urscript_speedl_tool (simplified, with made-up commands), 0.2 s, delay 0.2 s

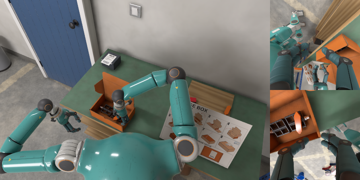R -74 1040 591, 0 100 1, 69 0 -72, 33, tips 0 -26 145, 12 24 146, -12 25 147. L -323 1030 548, 50 87 1, 1 -2 100, 36, tips 0 27 146, 12 -26 146, -12 -26 146. Base. Camera 1161, 1 79 62, 100 -1 0

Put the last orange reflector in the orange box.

right: speedl(in_tool([0.190, 0.130, 0.004, 0.00, 0.00, 0.00]), a=5)
right: rq_move(188)
right: set_thumb([0.000, 0.000, 0.000])
right: set_index([0.000, 0.000, 0.000])
right: set_middle([0.000, 0.000, 0.000])
left: speedl(in_tool([0.000, 0.000, 0.000, 0.00, 0.00, 0.00]), a=5)
left: rq_move(183)
left: set_thumb([0.000, 0.000, 0.000])
left: set_index([0.000, 0.000, 0.000])
left: set_middle([0.000, 0.000, 0.000])
set_base([0.000, 0.000, 0.00])
